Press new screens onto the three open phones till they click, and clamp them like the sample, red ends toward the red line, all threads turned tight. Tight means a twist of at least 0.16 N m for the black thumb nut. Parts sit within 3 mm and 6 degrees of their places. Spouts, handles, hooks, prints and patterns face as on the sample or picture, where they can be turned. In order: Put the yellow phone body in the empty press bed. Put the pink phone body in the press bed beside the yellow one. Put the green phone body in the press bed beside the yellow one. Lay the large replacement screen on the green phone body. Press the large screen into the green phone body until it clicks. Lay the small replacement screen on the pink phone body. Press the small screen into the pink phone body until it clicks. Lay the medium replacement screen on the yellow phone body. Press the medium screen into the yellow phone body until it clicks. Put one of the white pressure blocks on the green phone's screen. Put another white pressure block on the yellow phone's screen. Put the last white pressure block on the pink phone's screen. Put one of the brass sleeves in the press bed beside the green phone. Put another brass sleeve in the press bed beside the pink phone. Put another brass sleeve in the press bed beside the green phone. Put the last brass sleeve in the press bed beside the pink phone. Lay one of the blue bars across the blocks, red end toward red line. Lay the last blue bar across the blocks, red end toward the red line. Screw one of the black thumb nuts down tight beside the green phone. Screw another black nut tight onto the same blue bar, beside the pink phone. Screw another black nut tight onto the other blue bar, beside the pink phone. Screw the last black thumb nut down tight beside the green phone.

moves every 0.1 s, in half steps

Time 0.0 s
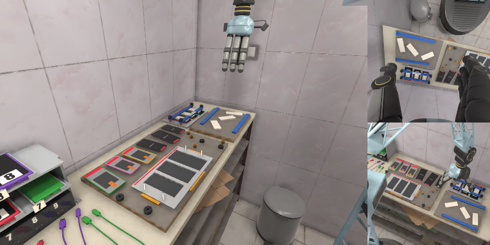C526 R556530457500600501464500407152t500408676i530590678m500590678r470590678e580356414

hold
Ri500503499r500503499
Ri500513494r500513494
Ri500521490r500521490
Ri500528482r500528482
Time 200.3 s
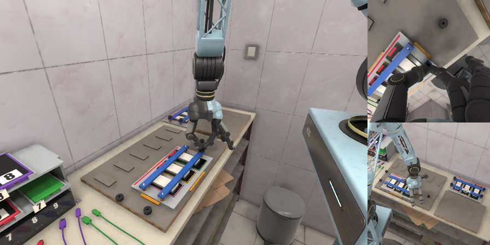C526 R519593397500600500599500512000t500488676i530595676m500509678r470600675e528417354

R499500497500586500500
R498500499501586498500
R498500499501574498500
R500500500500492500500
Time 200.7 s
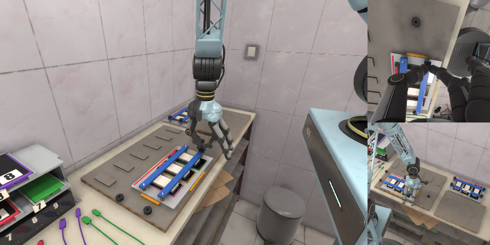C526 R519593397500600500589500455000t500487676i530595676m500510679r470600675e523420347

hold
hold
hold
R500500500500500500500
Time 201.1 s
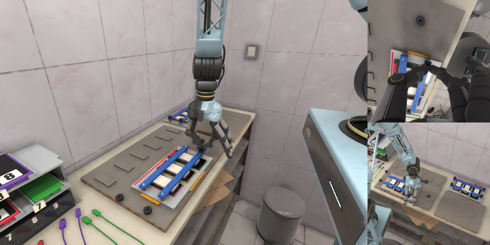C526 R519593397500600500595500470000t500487676i530595676m500510679r470600675e524419349

Rt500515493m500475487
R500502500500514500500t500521489m500467480
R500502500500532500500t500522489m500466480
R500502500500530500500m500466479
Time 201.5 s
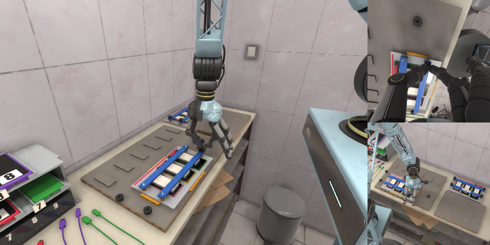C526 R519593397500600500592500460000t500487676i530595676m500510679r470600675e523419348

hold
hold
R500502500500500500500
R500502500500498500500t500517491i500505498m500472484r500504497
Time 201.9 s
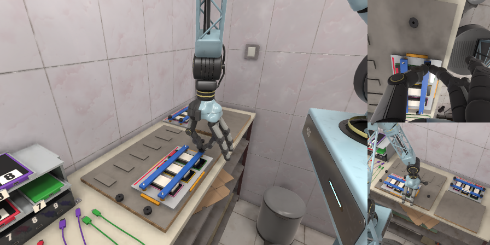C526 R519593397500600500589500455000t500488676i530595676m500510679r470600675e523420347

Rt500506496i500515492m500489493r500513492
R500500500t500496500i500525485m500503499r500522485
Rt500494500m500507499r500520486
Rt500493501i500515489m500507500r500511491
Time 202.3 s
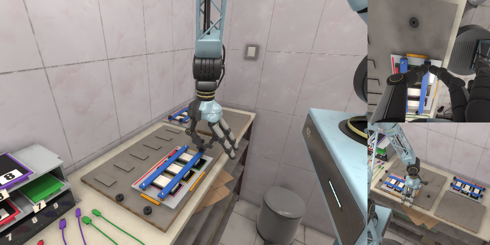C526 R519593397500600500590500456002t500486675i530616664m500511677r470619662e523420347

Rt500495501i500508493r500506494
Rt500498501m500502501
R501498503t500501500m500499500
R504486519t500503499i500501500m500496499r500504496
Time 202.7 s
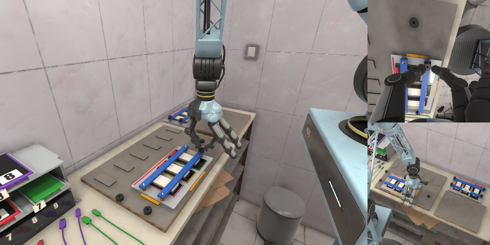C526 R519593397500600500590500456012t500481676i530624658m500517678r470619662e523420347

R504476537500498500500t500502500i500501499m500498500r500505495
R503480538500486500500t500501500r500503497
R502492528500468500500r500503497
R502498526500448500500
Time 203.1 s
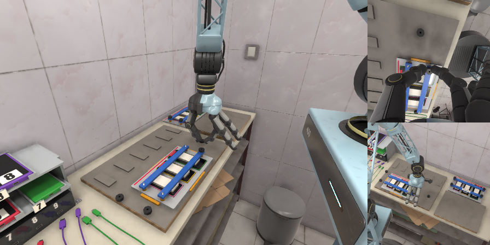C526 R520590403500600500593500462008t500483676i530625657m500515678r470618663e525419349

R503498531500432500500r500503497
R503498538500414500500
R504500544500400500500
R504500547499396502500
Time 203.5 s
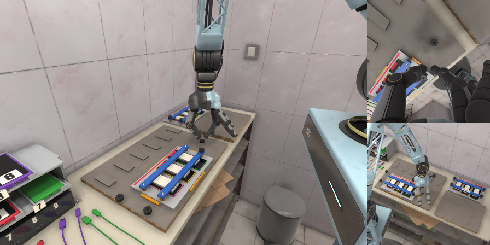C526 R520589410500600500599500514008t500483676i530625656m500515678r470616665e530418358

R505500545499396502500r500506495
R505500542499406502500
R502502536502418501500
R501502527502436501500r500505496
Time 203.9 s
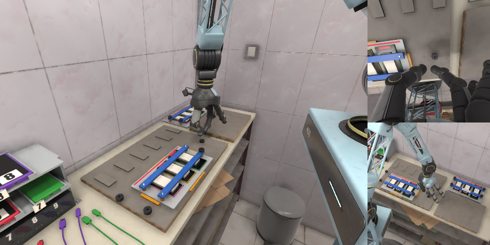C526 R521589419500600499566500575008t500483676i530625656m500515678r470618663e537418369

R502504521500454500500r500505496
R502514526500476500500r500505496
R503522531500492500500r500504496
R502518521r500503497
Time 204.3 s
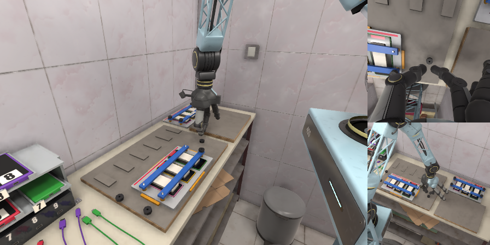C526 R521592425501600500542500591008t500483676i530625656m500515678r470622659e538420375

R502506508
hold
hold
R500508500500486500500
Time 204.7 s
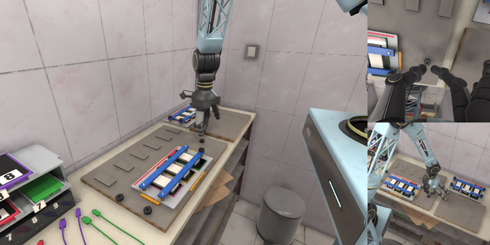C526 R522593426500600500542500591008t500483676i530625656m500515678r470624657e538421377

R501516498499474502500
R501522498499466502500
R501522498500466500500
R499526497500476500500
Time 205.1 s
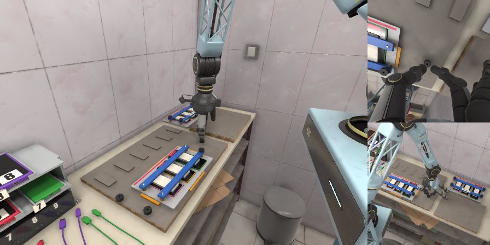C526 R522597426500600500522500598008t500483676i530625656m500515678r470624657e539423381

R500528500500488500500
R500518500
R500506500
hold
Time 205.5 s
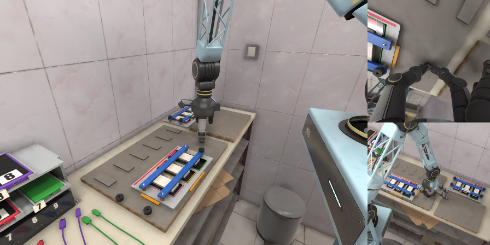C526 R521600426500600500516500599009t500483676i530625656m500515678r470624657e538425384

Rt500503500m500496500
Rt500505500m500495500
Rm500495500
Rt500505500m500499500
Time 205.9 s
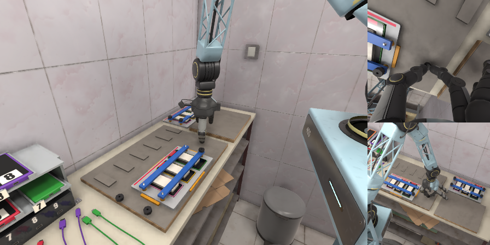C526 R522600426500600500516500599003t500486676i530625656m500512679r470624657e538425384

Rt500505500
Rt500502499i500499501m500495498
Rt500504498i500496504m500490496r500496504
R500502500t500504497i500494505m500489495r500493506
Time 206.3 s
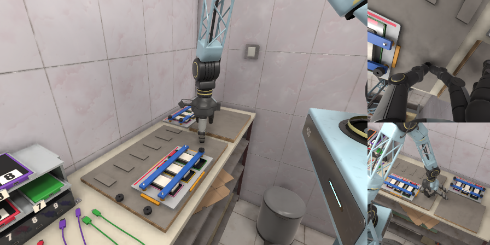C526 R522600426500600500516500599000t500488676i530624657m500510678r470624657e538425384

Rt500505497i500493506m500490496r500493506
Rt500506497i500492506m500489495r500492506
Rt500507497i500492506m500488495r500492506
Rt500508497i500492506m500487495r500492506
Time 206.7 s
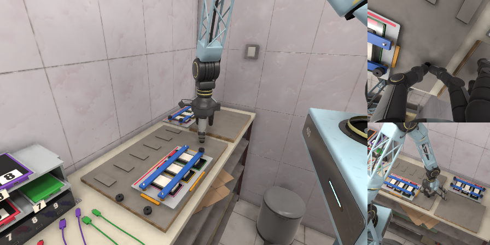C526 R522600426500600500516500599000t500487675i530615664m500509678r470615665e538425384

Ri500492505m500486494r500492505
R500490500i500492505r500492505
R499468497t500509496i500492505r500493504
R499454497500494500500i500492505r500492504
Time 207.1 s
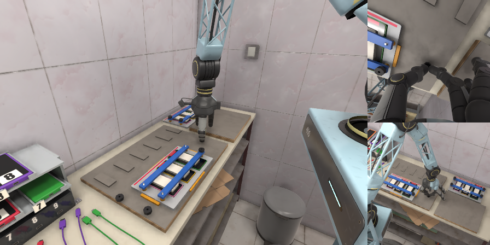C526 R522598426500600500517500599000t500487676i530606671m500509678r470606671e539423382

R497456493500480500500i500492505r500493504
R495464489500462500500i500493503r500494503
R491468482500444500500r500494503
R487470469500426500500
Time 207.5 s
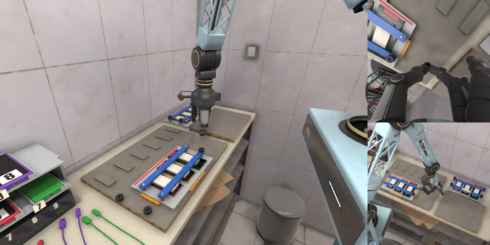C526 R521590423500600500492500600000t500487676i530597675m500509678r470598675e544417377

R482476456500410500500i500498501
R478484448498400499500
R476492444498396499500
R477498442497394501500
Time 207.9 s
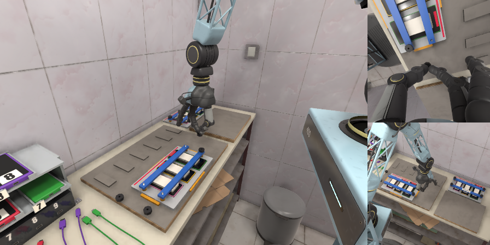C526 R517586415500600500437500578000t500487676i530596676m500509678r470596676e549413374

R476500440499394502500
R477498442499394502500
R475500441498396499500
R475500441498396499500
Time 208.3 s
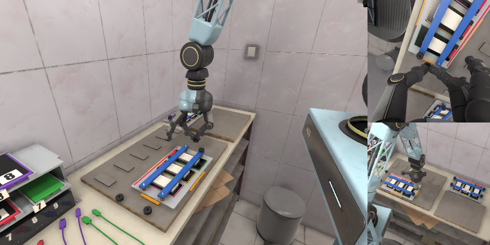C526 R511586401500600500400500503000t500487676i530595676m500509678r470595676e552412374

R475500441497394501500
R475500441499394502500
R477500442499396502500
R475500441499396502500
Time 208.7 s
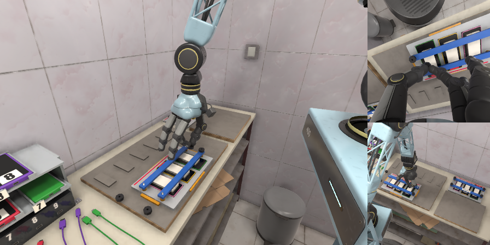C526 R507586391500600501419501441000t500487676i530595676m500509678r470595676e552412374

R475500441497394501500
R477500442498394499500
R475500441500394500500
R475500441499396502500
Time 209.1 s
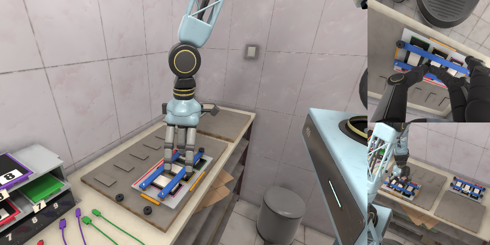C526 R501586377500600501492501400000t500487676i530595676m500509678r470595676e552413376

R475500441497396501500
R477500442497396501500
R475500441499394502500
R475500441499396502500
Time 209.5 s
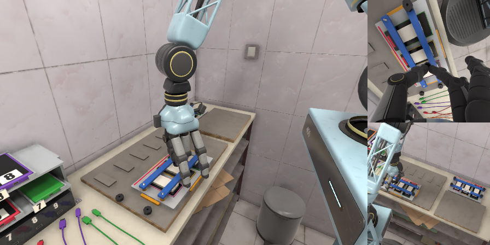C526 R496586365500600500563500422000t500487676i530595676m500509678r470595676e550416381

R476502444497398501500
R478502451498408499500e486528534
R482502456499422502500e485524529
R485502463499442502500e485520519
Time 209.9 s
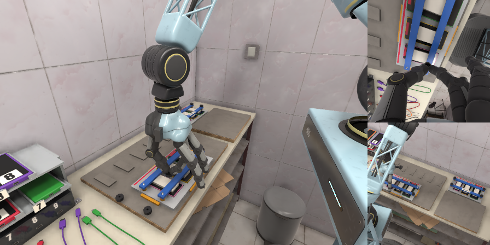C526 R492586355500600500596500471000t500487676i530595676m500509678r470595676e547421386

R487502469499460502500e483516510
R487510469500476500500e474516502
R487520466500490500500
R488522472
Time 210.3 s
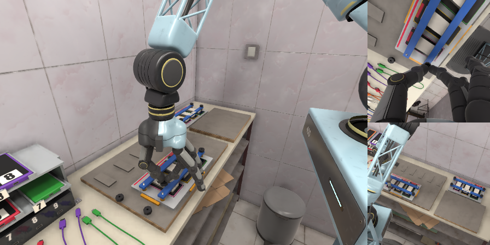C526 R489588348500600500600500498000t500487676i530595676m500509678r470595676e542424387

R496514485
hold
hold
hold
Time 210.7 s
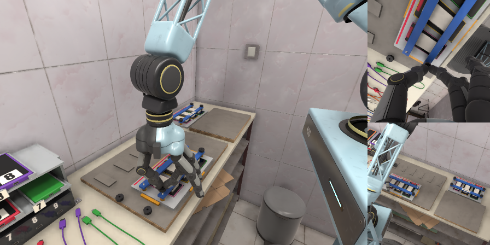C526 R488590346500600500600500498000t500487676i530595676m500509678r470595676e539425386

R498504499
R499508497
R499512497
R500512500500506500500
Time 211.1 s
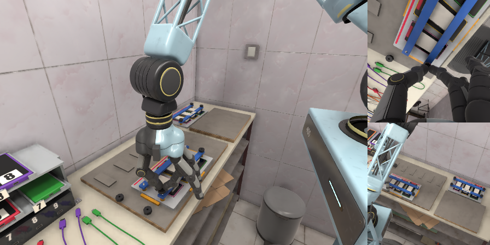C526 R488592345500600500600500498000t500487676i530595676m500509678r470595676e538426386

R500508500500538500500
R499502497500572500500i500499500r500499500
R498500496503594499500
R498500496501600498500
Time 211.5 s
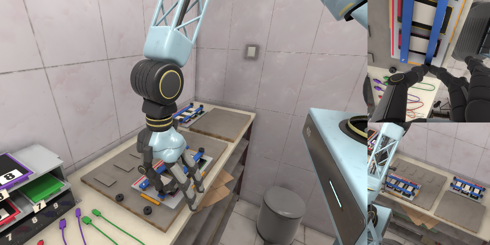C526 R488593345500600500590500456000t500487675i530594676m500509678r470594676e535424379

R497500498500602500500
R497500498500604500500
R497500498502606501500
R497500498503610499500
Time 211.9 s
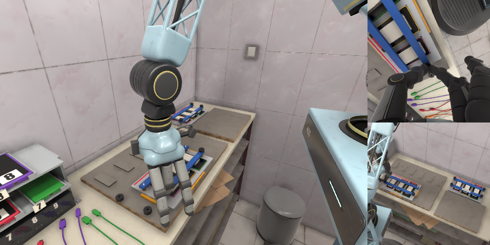C526 R487593344500600500536500407000t500487675i530594676m500509678r470594676e532420368

R496500499500614500500
R496500499500614500500
R497500501500604500500
R497500501500566500500
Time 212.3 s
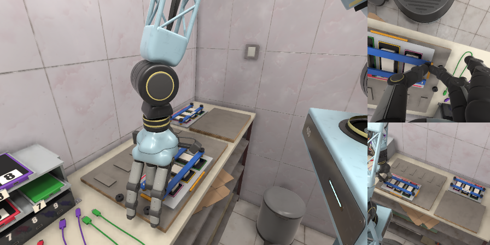C526 R486593344500600500459500409000t500487676i530594676m500509678r470594676e530417357

hold
R500500500500502500500
hold
R500500500500510500500
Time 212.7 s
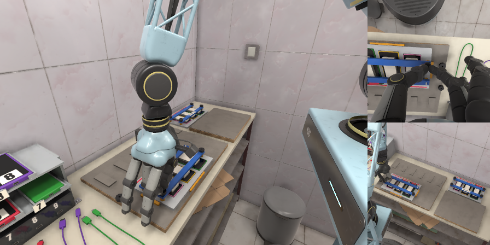C526 R486593344500600500449500414000t500487676i530594676m500509678r470594676e530417356

R499502502500550500500
R499502502500590500500
R498502503500612500500
R499502504502616501500
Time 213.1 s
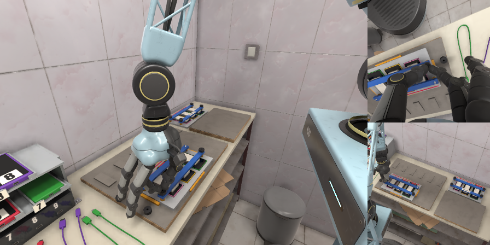C526 R486593345500600500413500452000t500487676i530594676m500509678r470594676e528416350

R501502503503618499500
R501502503501618498500
R502502504500616500500
R503502502502616501500
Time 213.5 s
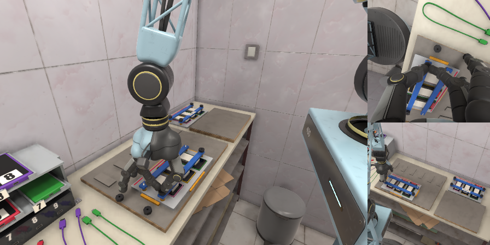C526 R486593346500600500405500532000t500487676i530594676m500509678r470594676e527416341

R503502502503616499500
R503502502501618498500
R504502501500616500500
R504502501500616500500
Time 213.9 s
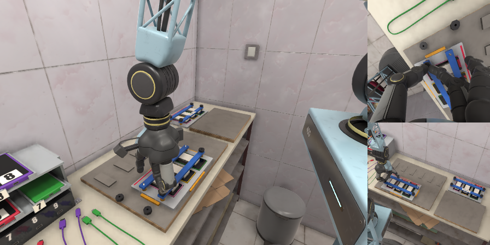C526 R487593346500600500460500592000t500487676i530594676m500509678r470594676e525416332

R504502498501616498500
R504502498501616498500
R504502498503616499500
R504502498502616501500
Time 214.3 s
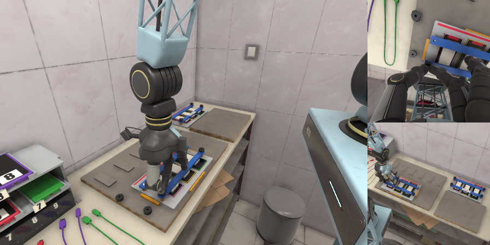C526 R487593346500600499531501595000t500487675i530594676m500509678r470594676e524417322

R502502497500616500500
R502502497501616498500i500501500r500501500e490512447
R501502496501614498500t500505498i500510496m500492496r500509496
R501502496501606498500t500499500i500517491m500500499r500520489
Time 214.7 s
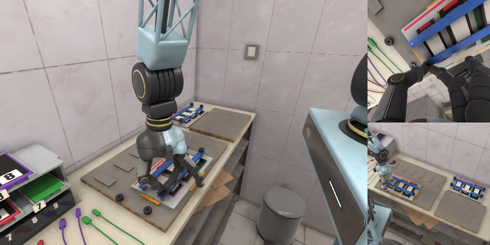C526 R488593346500600500595500532000t500487675i530597675m500509678r470596676e522419311

R501502498500568500500t500495500i500519489m500506500r500523486
Rt500494500i500516489m500507500r500520486
Rt500493501i500515488r500513489
R500500500t500494501i500511491r500508493
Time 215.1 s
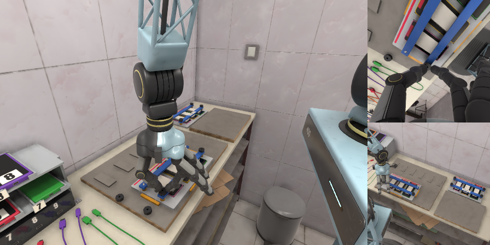C526 R488593345500600500600500502008t500484675i530617663m500515678r470620661e521420307

R500500500500492500500m500501500
R499500502500456500500
R501500503500416500500t500501500
R498500503500392500500
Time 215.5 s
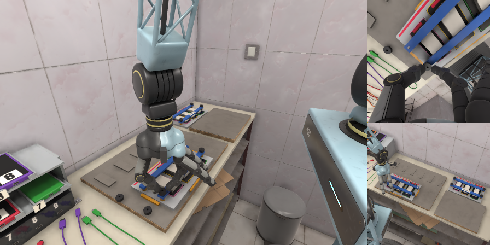C526 R488593346500600500598500522013t500480676i530624657m500516678r470625656e522419311

R499498502500384500500
R499498502498384499500
R498498503498384499500t500501500
R496500502498384499500
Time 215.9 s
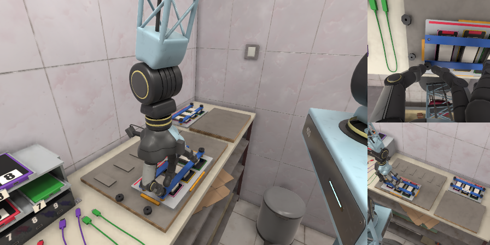C526 R487593346500600500541500591011t500482676i530624657m500516678r470625656e524417322

R497500501499384502500
R497500501499384502500
R497498501497386501500
R497498498498386499500
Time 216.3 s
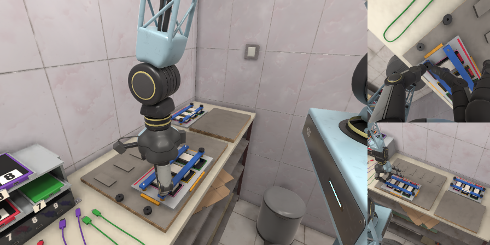C526 R487593346500600500460500592011t500482676i530624657m500516678r470625656e525416332

R497498498500386500500
R497498498500384500500
R498500496498384499500
R499500497498386499500
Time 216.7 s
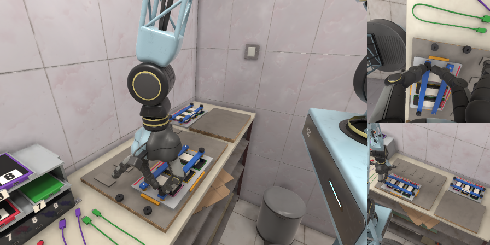C526 R486592345500600500405500532011t500482676i530624657m500516678r470625656e527415340

R501500498497386501500
R501500498497384501500
R501500498498384499500
R501502496500386500500
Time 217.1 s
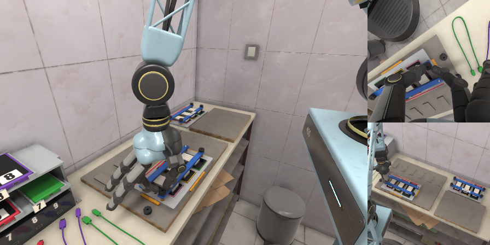C526 R486592345500600500413500451011t500482676i530624657m500516678r470625656e529416349

R502502497499386502500
R504502498497386501500
R504500501498386499500
R503500499500384500500
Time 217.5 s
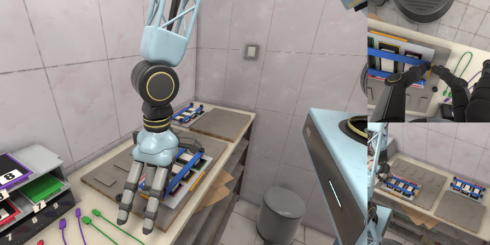C526 R487593344500600500477500403011t500482676i530624657m500516678r470625656e530418359

R503500499500384500500
R504502501498388499500
R503502502498394499500
R502500501499396502500
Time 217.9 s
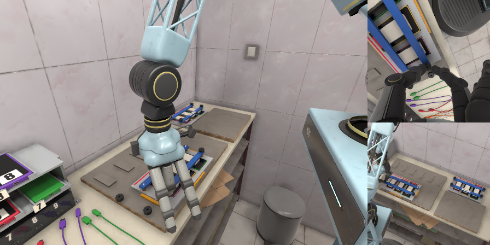C526 R487593345500600500555500416011t500482676i530624657m500516678r470625656e533421371

R502500501499398502500
R503500502500400500500t500503500m500497500
R502502504498404499500t500504500m500496500
R501502503498410499500t500504500m500496500e512528557
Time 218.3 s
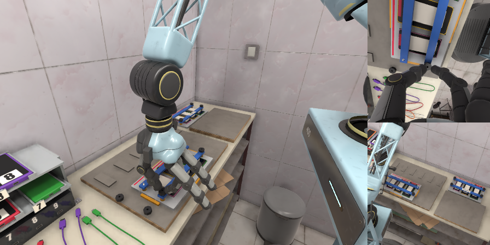C526 R488593345500600500596500473007t500484676i530624657m500514678r470625656e535425382

R499502502500444500500t500504500m500495500
R501502498500488500500t500504500m500496500
R501502496500538500500t500504500m500495500
R501502496500576500500t500505500m500495500
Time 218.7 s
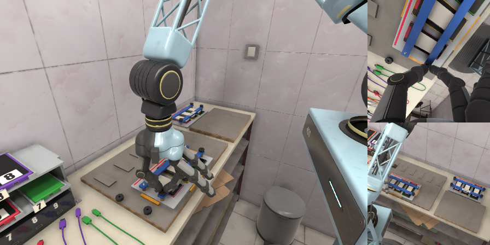C526 R488593345500600500599500488001t500487676i530624657m500511678r470625656e536426384

R499502497500598500500t500502499m500496498r500499501
R499504497500604500500t500505497i500495505m500491495r500494505
R499504497500604500500t500508496i500493506m500486493r500493506
R498504496500606500500i500493506r500493506
